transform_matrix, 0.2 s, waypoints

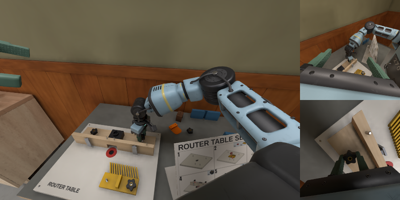R 484 -122 72, 0 0 -100, -64 77 0, 36. L 400 140 527, 25 -88 -40, -96 -17 -21, 110. Base. Camera 102 -30 594, 77 -28 -57, -34 -94 0
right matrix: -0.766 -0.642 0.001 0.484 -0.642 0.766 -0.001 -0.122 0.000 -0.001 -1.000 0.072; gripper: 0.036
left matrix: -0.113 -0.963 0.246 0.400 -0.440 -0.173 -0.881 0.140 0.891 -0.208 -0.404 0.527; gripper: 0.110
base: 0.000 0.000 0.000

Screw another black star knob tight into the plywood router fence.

right matrix: -0.766 -0.642 -0.003 0.483 -0.642 0.766 0.000 -0.123 0.002 0.002 -1.000 0.069; gripper: 0.026
left matrix: -0.113 -0.963 0.245 0.401 -0.440 -0.173 -0.881 0.140 0.891 -0.207 -0.404 0.527
